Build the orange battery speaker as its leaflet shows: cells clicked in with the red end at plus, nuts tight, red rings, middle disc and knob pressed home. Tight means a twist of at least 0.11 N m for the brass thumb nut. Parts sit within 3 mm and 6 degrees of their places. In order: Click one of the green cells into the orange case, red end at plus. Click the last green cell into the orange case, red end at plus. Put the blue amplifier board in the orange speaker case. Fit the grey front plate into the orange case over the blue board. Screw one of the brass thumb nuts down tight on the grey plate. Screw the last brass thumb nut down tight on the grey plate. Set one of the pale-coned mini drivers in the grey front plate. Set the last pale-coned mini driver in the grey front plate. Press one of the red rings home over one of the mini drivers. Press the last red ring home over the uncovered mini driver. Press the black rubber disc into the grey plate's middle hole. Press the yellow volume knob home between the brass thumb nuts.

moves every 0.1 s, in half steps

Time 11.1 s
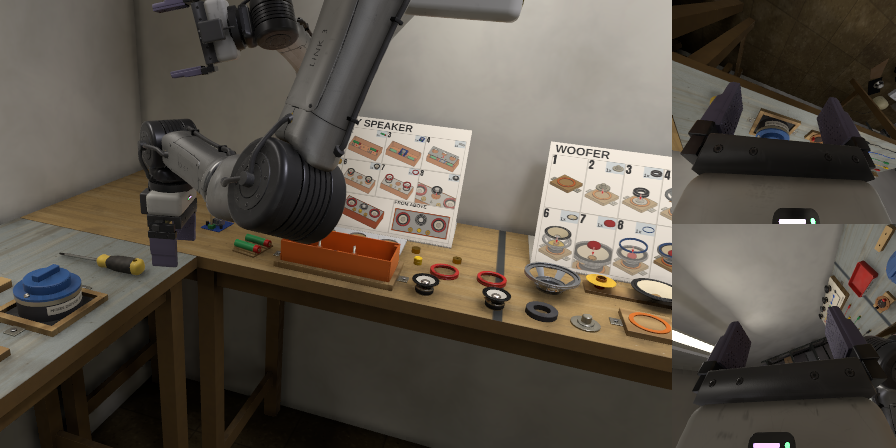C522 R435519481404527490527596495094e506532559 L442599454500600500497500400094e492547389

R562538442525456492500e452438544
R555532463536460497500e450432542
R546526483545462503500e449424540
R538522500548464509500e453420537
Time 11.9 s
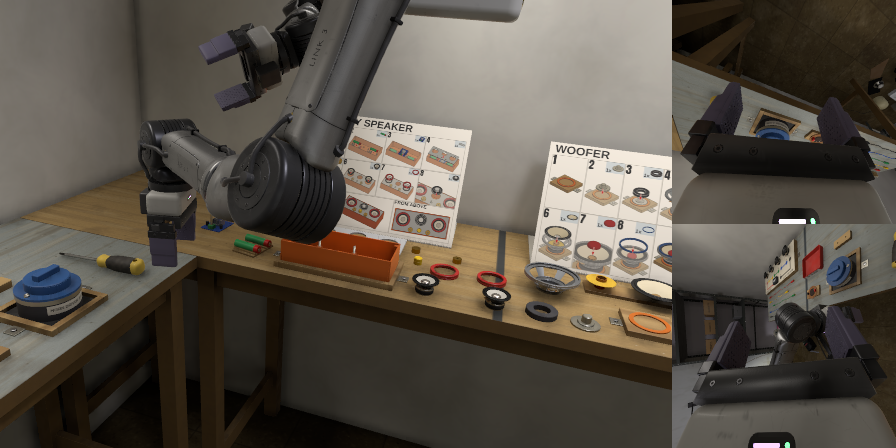C522 R454531477415539464507576565094e489502575 L442599454500600500497500400094e492547389

R515518546546478509500e479424523
R515516548544482508500e483428521
R514514553542484508500e489432520
R510512555539486506500e493436519
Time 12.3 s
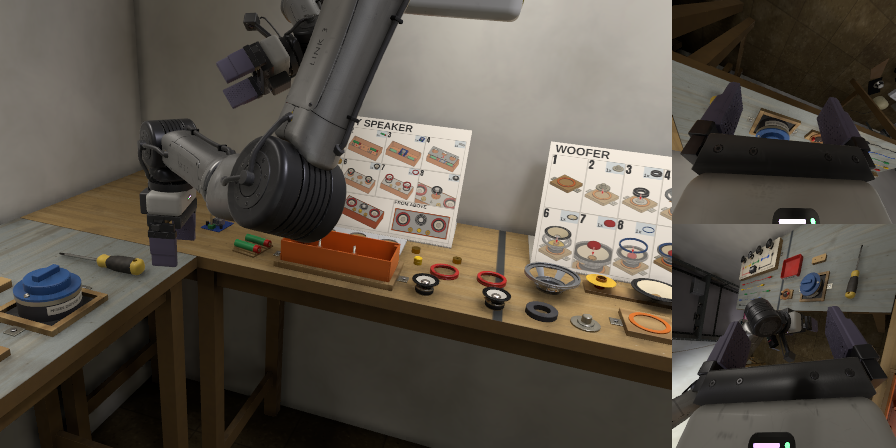C522 R457535488417545466492551586094e485486580 L442599454500600500497500400094e492547390

R508510555535488505500e496442517
R508508551533490505500e494442513
R506506552531490505500e498446510
R505504550529492504500e500450510
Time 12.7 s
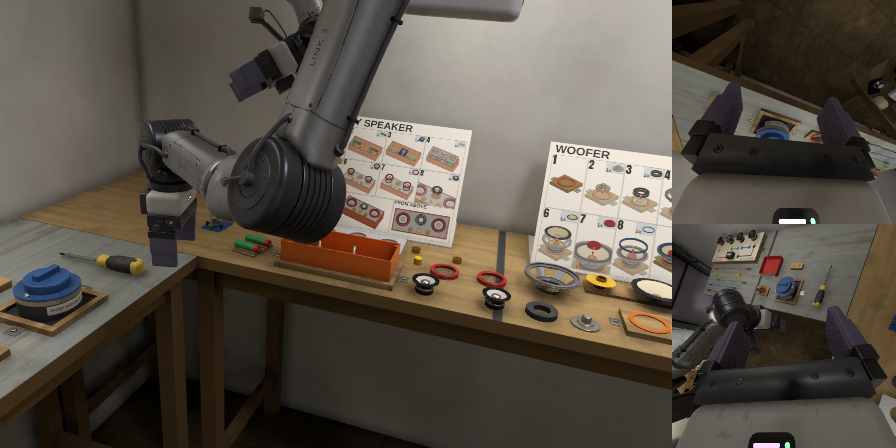C522 R459537500418549471482527595094e484474583 L442599454500600500497500400094e492547389

R505502546525494502500e501456510
R504500540522494501500e503460510
R505500536520496501500e503468508
R503500534516496502500e503470504
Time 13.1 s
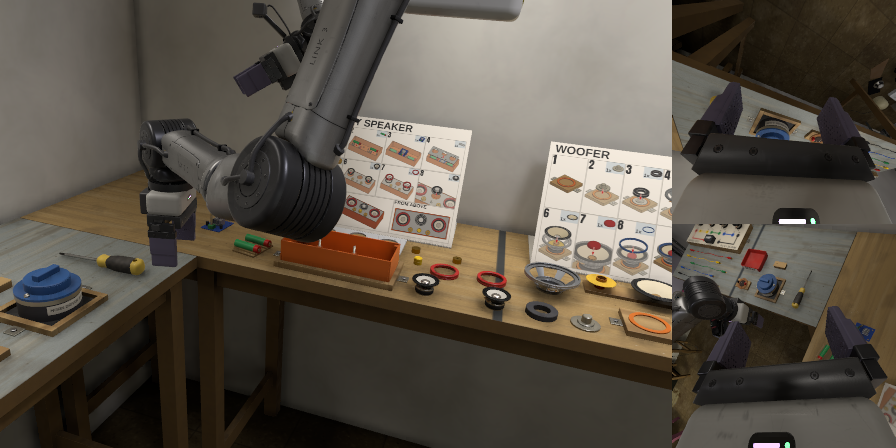C522 R460537509418553476478509597094e485465585 L442599454500600500497500400094e492547390

R502500528512498500500e503474506
R501498522510498500500
R502498514508498501500
R501500510
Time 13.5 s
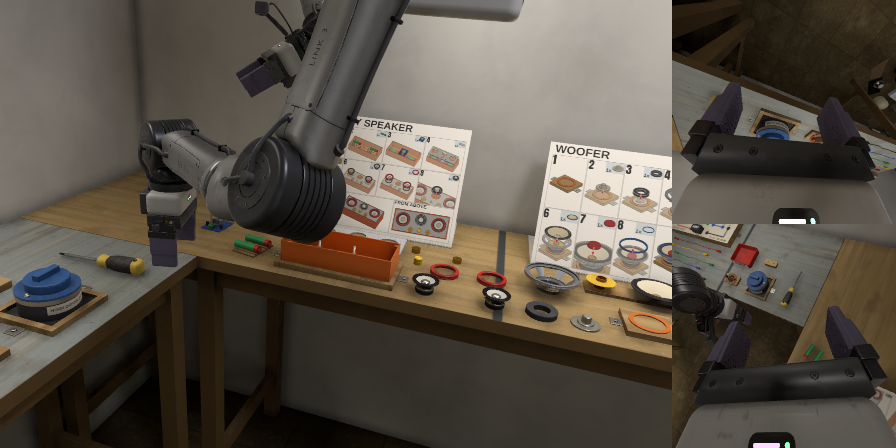C522 R461537514419554479475501597094e486461586 L442599454500600500497500400094e492547390

R501500504502500500500
hold
hold
R500500500
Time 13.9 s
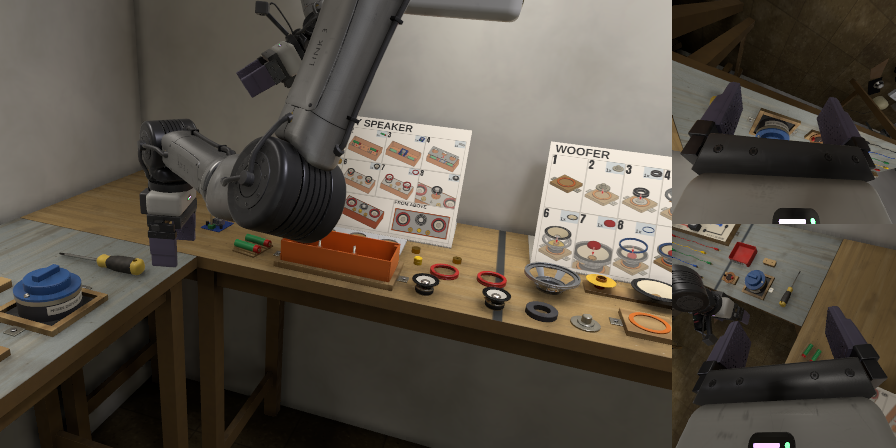C522 R461537514419554479475501597094e486460586 L442599454500600500497500400094e492547390

hold
B500500506
B500500519
B500500537
B500500552
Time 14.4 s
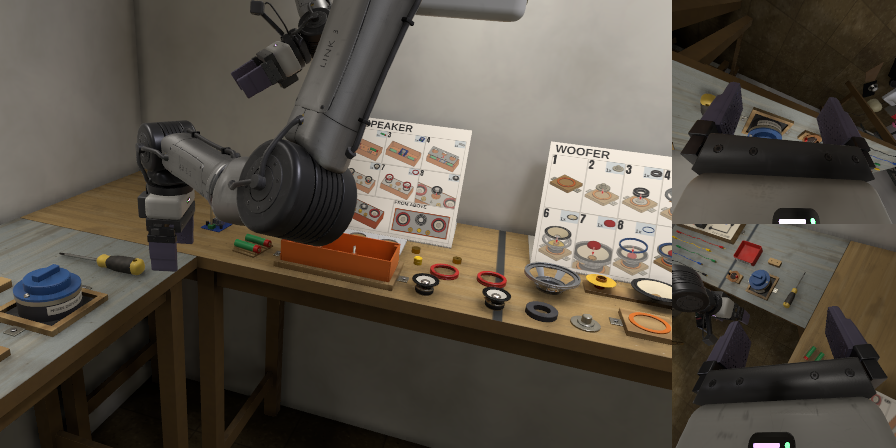C522 R458537510420554475470501595094e479460583 L443599448500600500503500400094e497547386

B500500560
B500500560
B500500553
B500500541
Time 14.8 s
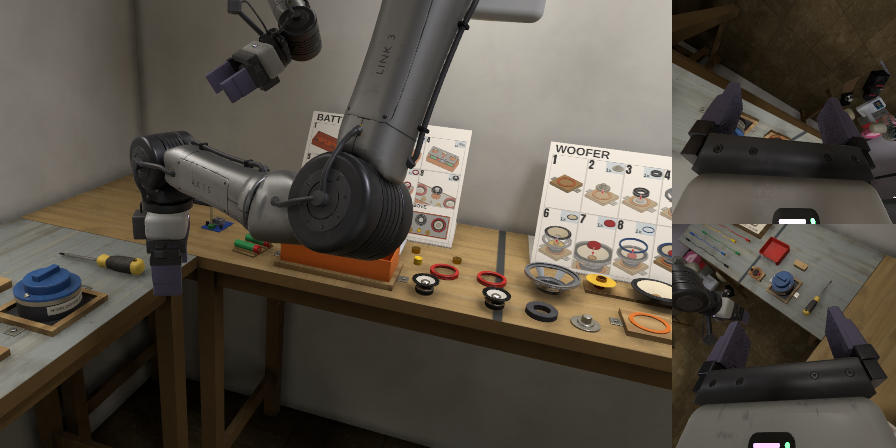C522 R452537493426554461454501589094e460460569 L448599430500600500520500402094e511547379

B500500523
hold
hold
hold
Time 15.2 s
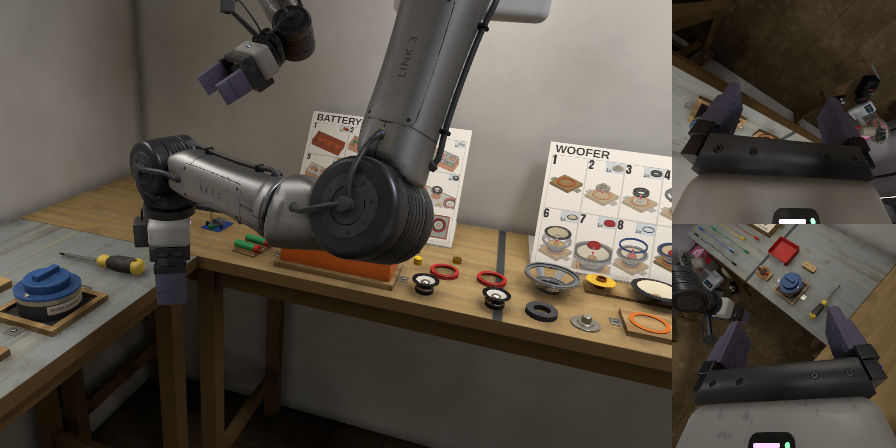C522 R451537489427554458450501587094e456460565 L449599426500600500524500403094e515547377

hold
hold
Re508514515
Re525542543
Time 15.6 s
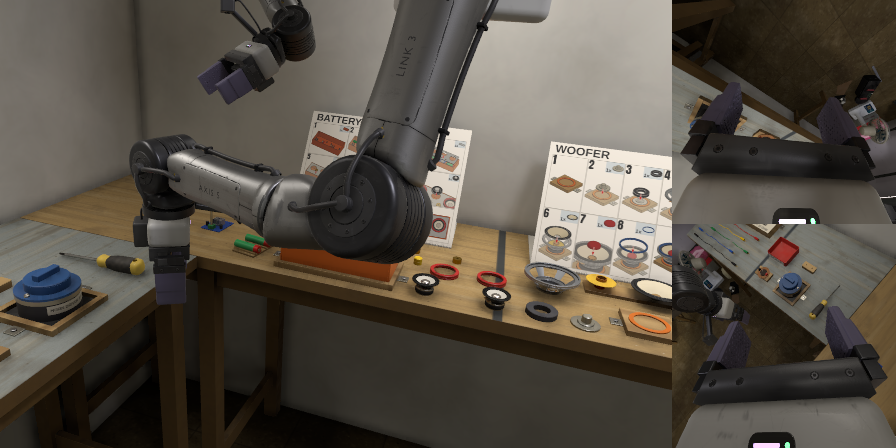C522 R451537489427554458451501587094e457461567 L449599426500600500524500403094e515547377

Re539562563
Re547570564
Re549570558
Re549568546
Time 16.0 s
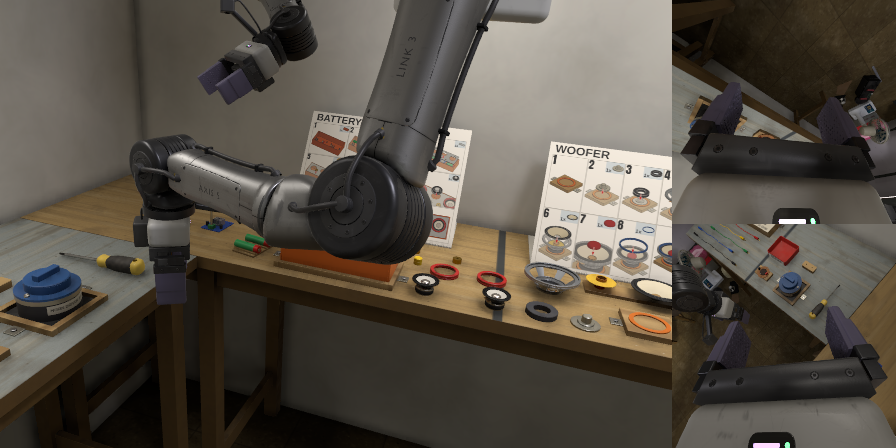C522 R451537489427555458451501587094e466476579 L449599426500600500524500403094e515547377

Re549566540
Re552566537
Re551564528
Re550562522
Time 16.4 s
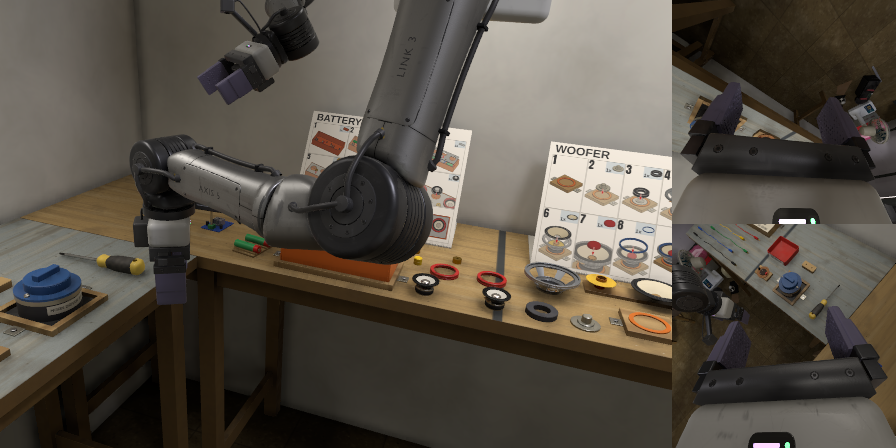C522 R451537489427555458451500587094e477490587 L449599426500600500524500403094e515547377

Re550562516
Re553560512
Re551558508
Re552558504
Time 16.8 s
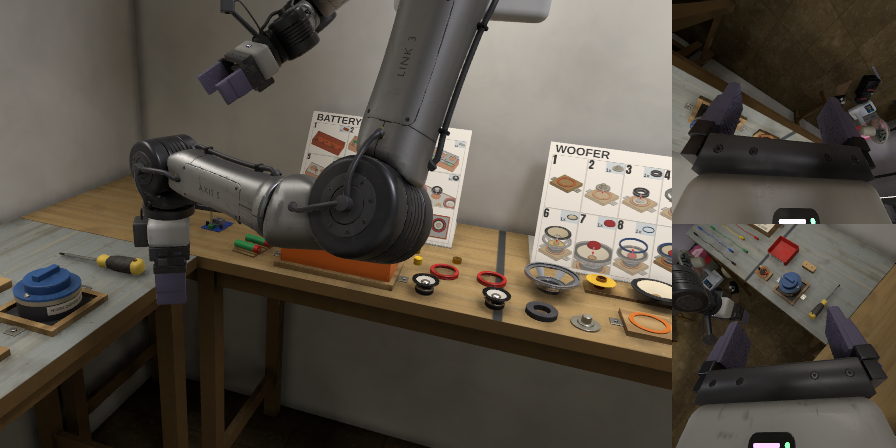C522 R451537489427555458451501587094e488502590 L449599426500600500524500403094e515547377

Re552558500
Re553556496
Re553556492
Re554556486
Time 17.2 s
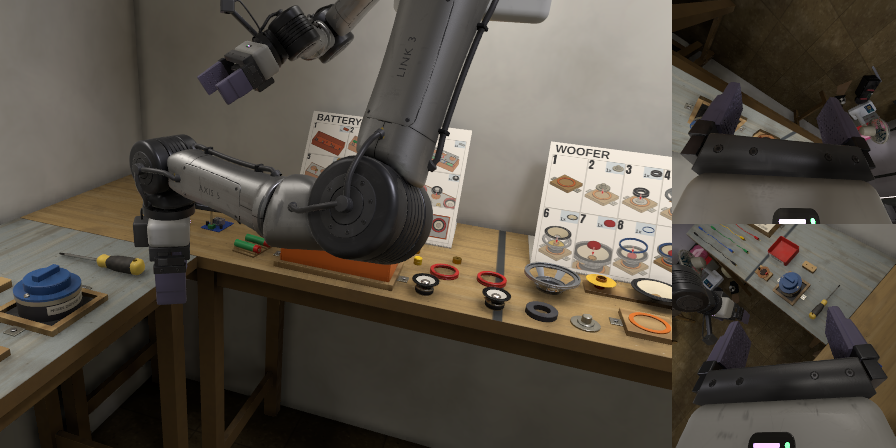C522 R451537489427555458450501587094e499515589 L449599426500600500524500403094e515547377

Re555556482
Re555554478
Re558554473
Re558554469
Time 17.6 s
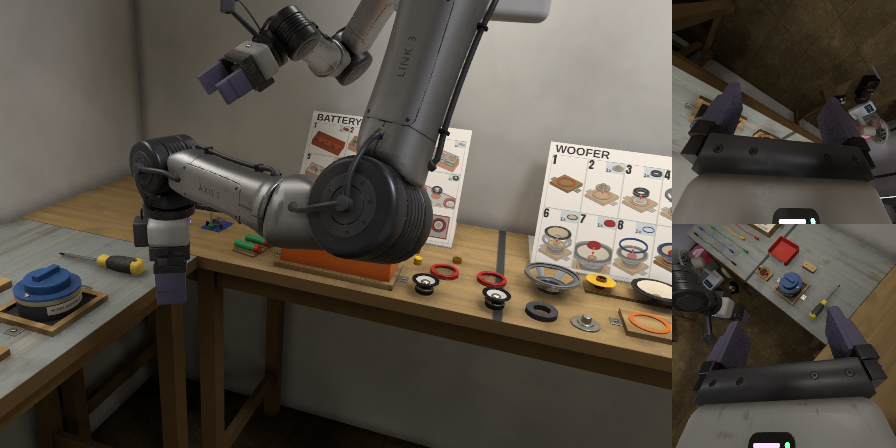C522 R451537489427554458450501587094e511526585 L449599426500600500524500403094e515547377

Re559554463
Re560554457
Re561552449
Re561550443
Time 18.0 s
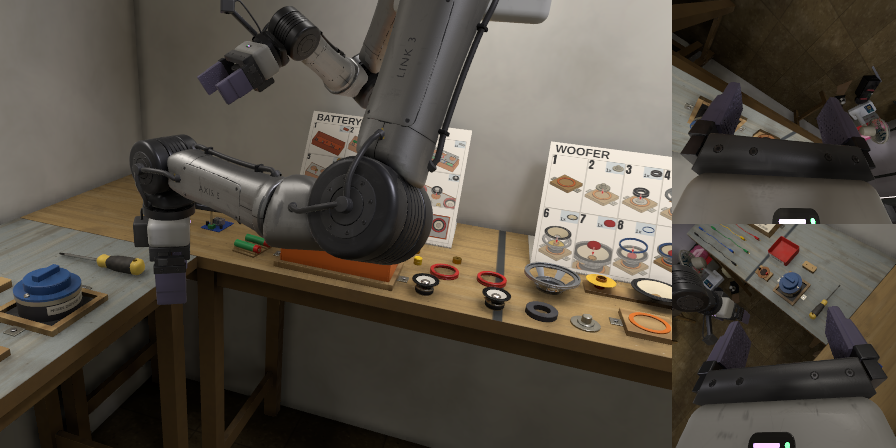C522 R451537489427554458450501587094e524538575 L449599426500600500524500403094e515547377

Re548536451
hold
hold
hold
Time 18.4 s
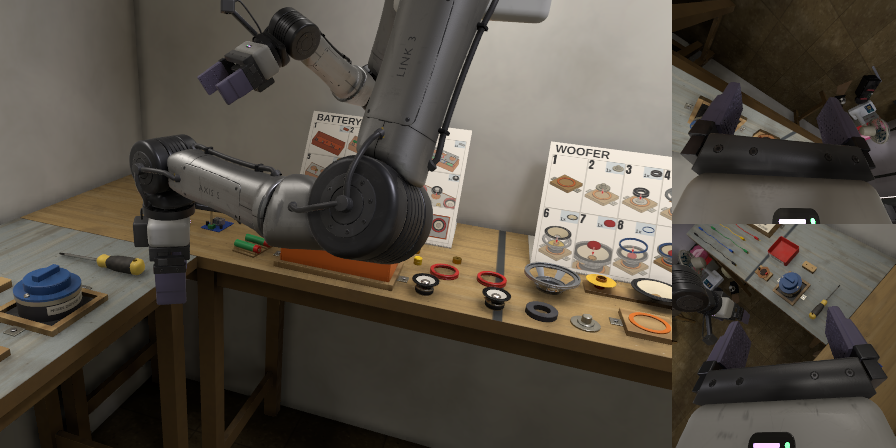C522 R451537489427554458450501587094e530542569 L449599426500600500524500403094e515547377

hold
R497492494486506498500
R494486487472510497500
R492482483463514493500e523522462
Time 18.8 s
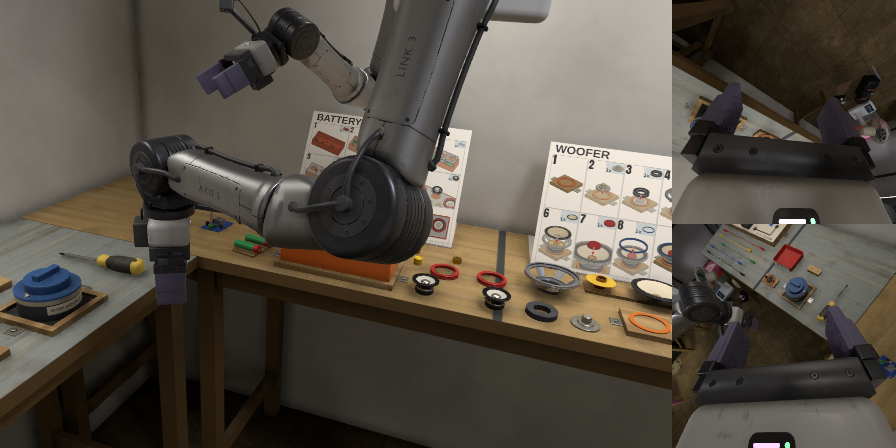C522 R450535487426550455455513588094e531544567 L449599426500600500524500403094e515547377

R490478483457518493500e528526451
R488474484451520492500e531524447
R487472488449520490500e533522446
R487474492447522489500
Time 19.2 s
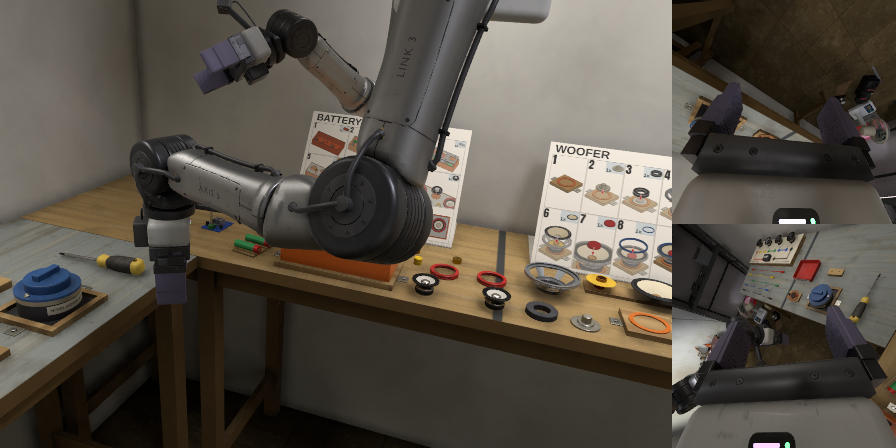C522 R447529484422538450470548582094e538549557 L449599426500600500524500403094e515547377

R486474496449522492500
R488478503451520492500
R489480507455518492500
R491484509461516493500e530510449
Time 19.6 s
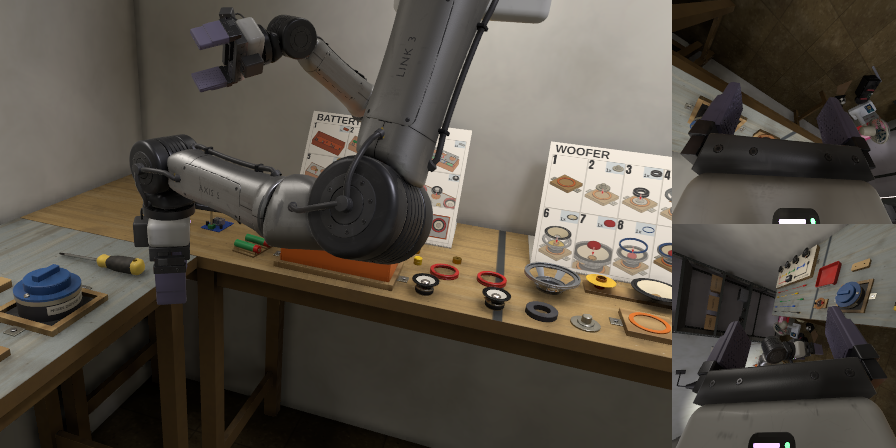C522 R445524485417525450485576563094e545552546 L449599426500600500524500403094e515547377

R493488507468514494500
R495494505482508496500
hold
hold
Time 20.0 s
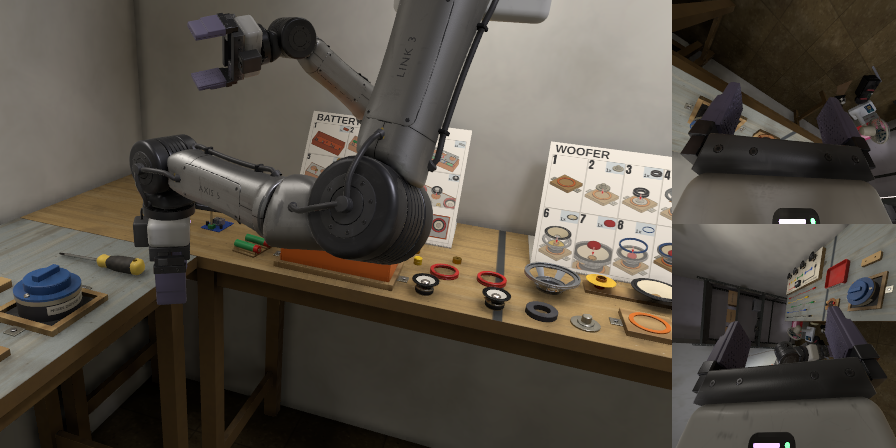C522 R444523486415521452490583554094e548553540 L449599426500600500524500403094e515547377

R500500500500500500500
hold
B500500495
B500500486
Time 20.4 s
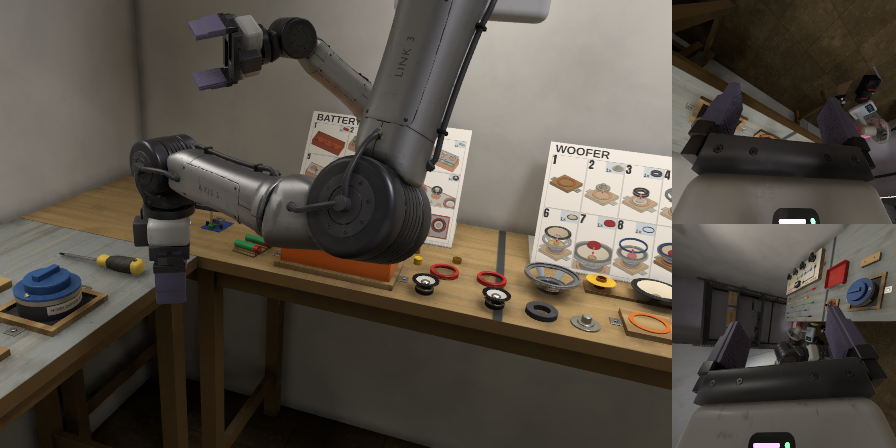C522 R444523487415521452490583554094e548553540 L449599426500600500523500403094e514547377

B500500476
B499500467
B499500457
B499500449
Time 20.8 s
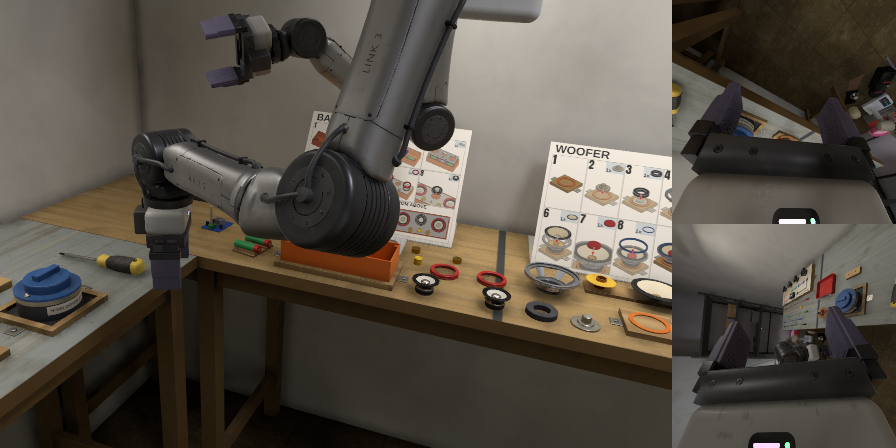C522 R448523498410521462497583555094e555553539 L446599438500600500512500401094e506547381

B499500442
B499501435
B499501429
R500500498 B498500425
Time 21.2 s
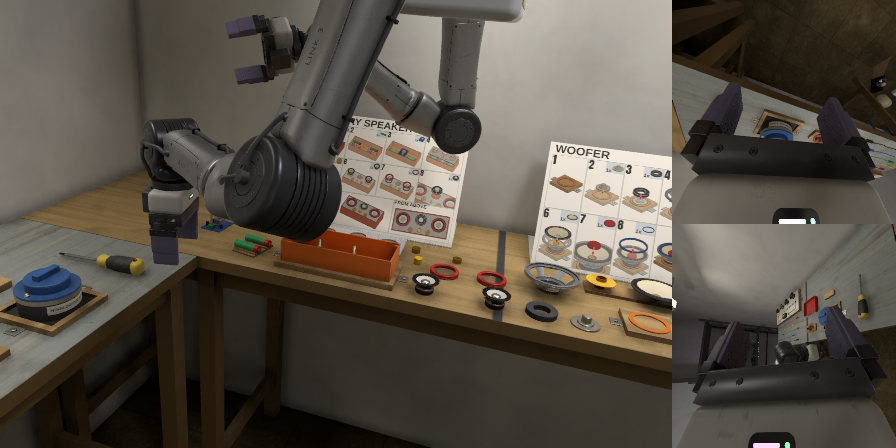C522 R456523518404521481508583555094e570553536 L442599459500600500492500400094e491547390

B498499422
B499500420
B499500419
B498499420
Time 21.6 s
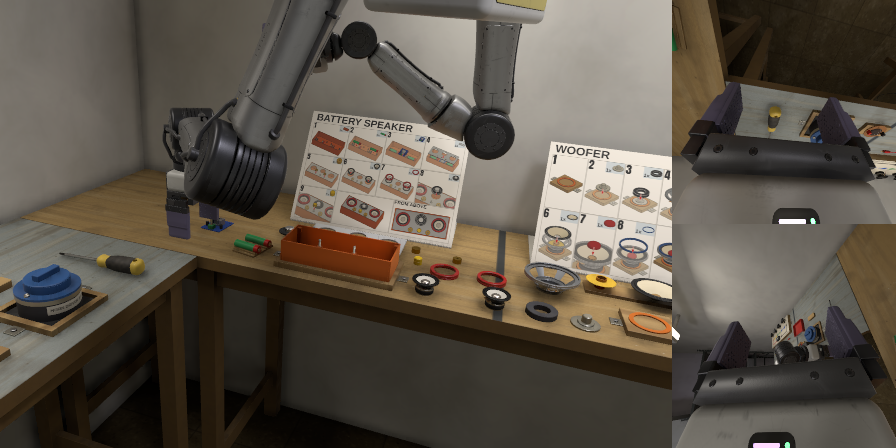C522 R472523538402521505520583551094e587553529 L445599485500600500468500405094e476547406

B498500422
B499500424
B499499429
B499499434
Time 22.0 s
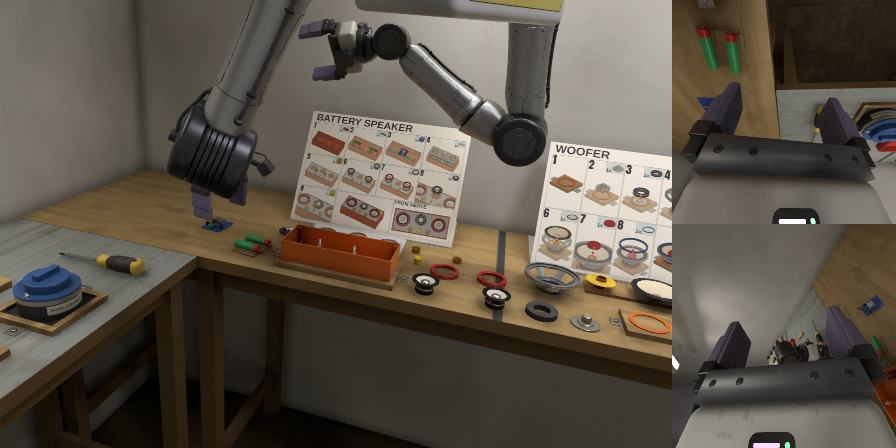C522 R491523554406521527531583546094e601553519 L452599508500600500448500415094e465547425

B499500439
B499500447
B499499455
B500499464
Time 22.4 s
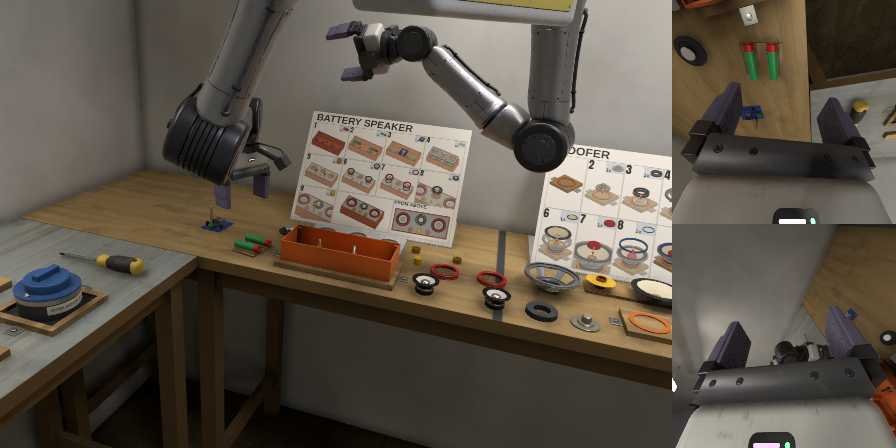C522 R506523561411521541538583540094e610553509 L461599522500600500435500424094e460547439

B500500473
B499500483
hold
hold
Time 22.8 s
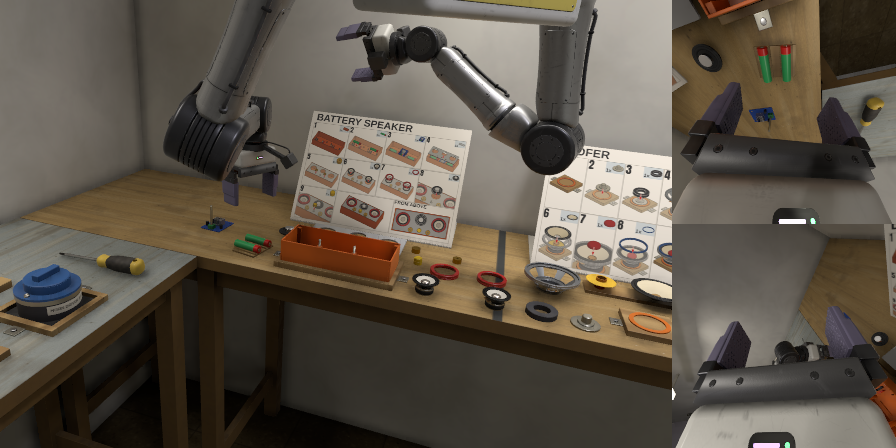C522 R511523563413521545540583538094e612553506 L464599525500600500432500427094e459547444

hold
hold
hold
hold
R500504500 L500504500
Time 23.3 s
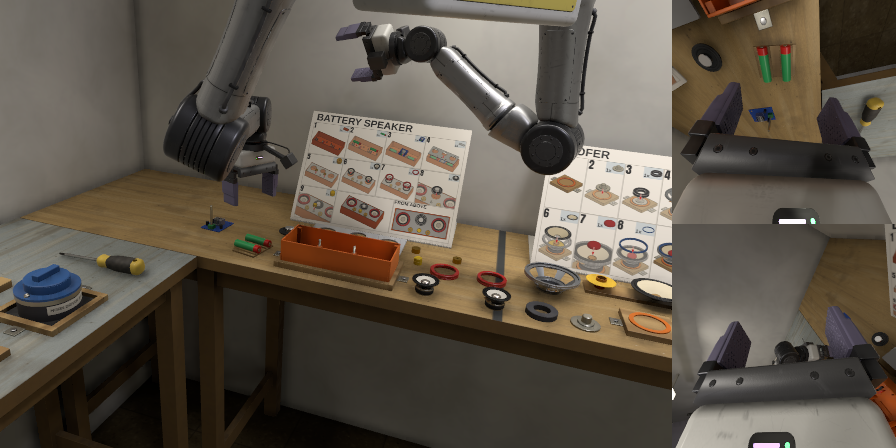C522 R510523563413521544540583538094e612553506 L463599525500600500432500426094e459547444

R500516500e500516500 L500516500e500516500
R500532500e499534502 L500532500e500534500
R500546500e500544500 L500546500e500544500
R500552500e504542498 L500552500e502544501
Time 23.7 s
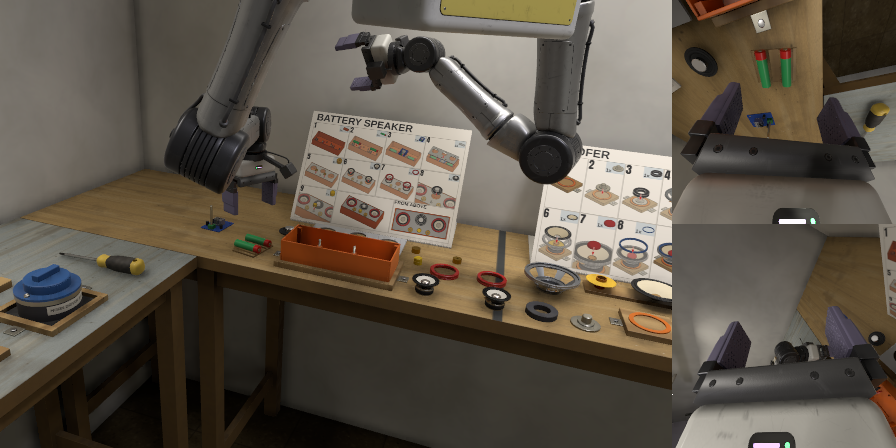C522 R510528563413521544540583538094e612559506 L463604525500600500432500426094e459553444

R500550500e504542498 L500548500e502542501
R500542500e501542498 L500542500e500542500
R500536500e497542500 L500536500e498540499
R500522500e495538503 L500522500e498534499
